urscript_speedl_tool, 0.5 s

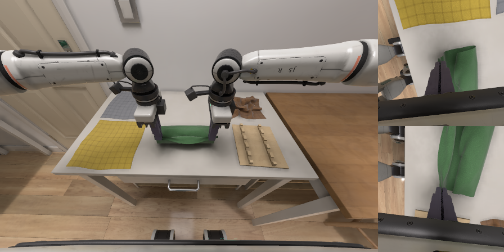R 87 382 290, 0 100 0, 1 0 100, 2. L -115 381 292, 0 100 -1, 2 1 100, 2. Base. Head 0 48. Camera 1260, 0 74 67, 100 0 0

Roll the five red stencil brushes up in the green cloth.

speedl(in_tool([0.001, 0.050, -0.027, 0.06, 0.00, 0.00]), a=5) # right
rq_move(251) # right
speedl(in_tool([0.001, 0.051, -0.029, 0.06, 0.00, 0.00]), a=5) # left
rq_move(255) # left
set_base([0.000, 0.000, 0.000])
set_head([0.00, 0.00])
